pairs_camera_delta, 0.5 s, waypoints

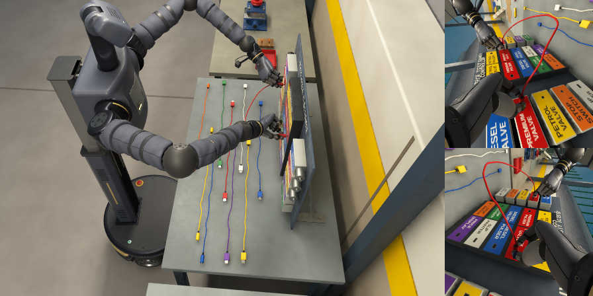R 226 -52 1303, 82 41 40, 9 -78 62, 2, tips 16 35 124, 16 58 125, 7 45 63, -11 43 56, -22 42 51. L 250 -286 1490, 82 41 41, 8 -78 62, 2, tips 15 -35 124, 16 -59 127, 7 -45 63, -10 -43 56, -22 -41 51. Base. Camera 1260, 0 -62 -78

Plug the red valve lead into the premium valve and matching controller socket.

R: position x=+9 y=+3 z=-1 rotation rx=+0.0 ry=+0.1 rz=+0.1 grip=-2 thumb thumb_x=+1 thumb_y=+21 thumb_z=-8 index index_x=+4 index_y=-21 index_z=-9 middle middle_x=+0 middle_y=+0 middle_z=+1 ring ring_x=+0 ring_y=+0 ring_z=+0 little little_x=+0 little_y=+0 little_z=+0 | L: position x=+8 y=-1 z=+1 grip=-2 thumb thumb_x=+2 thumb_y=-17 thumb_z=-5 index index_x=+3 index_y=+18 index_z=-7 middle middle_x=+0 middle_y=+0 middle_z=+0 ring ring_x=+0 ring_y=+0 ring_z=+0 little little_x=+0 little_y=-1 little_z=+0
